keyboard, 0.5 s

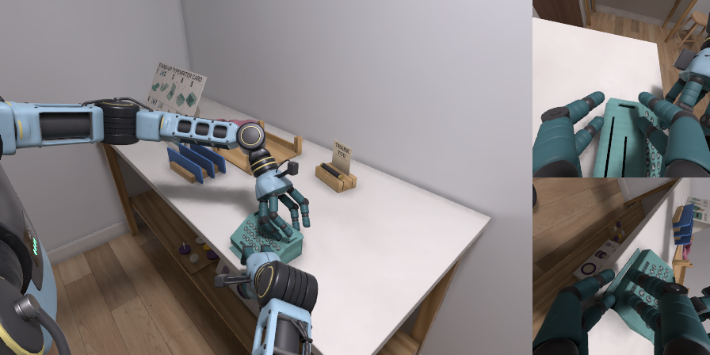R -35 496 451, -26 62 74, -2 -77 64, 15, tips 19 -15 131, 19 15 131, -19 15 131, -19 -16 131. L 48 448 522, 39 70 -59, -71 -17 -68, 41, tips 19 29 131, 19 -28 131, -19 -31 131, -19 29 131. Base. Camera 528, -1 52 86, 100 2 0

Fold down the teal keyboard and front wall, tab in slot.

R> d3 r1 w1 k4 e8 j10 middle 0 0 -1 ring 0 2 -1 L> middle 0 2 0
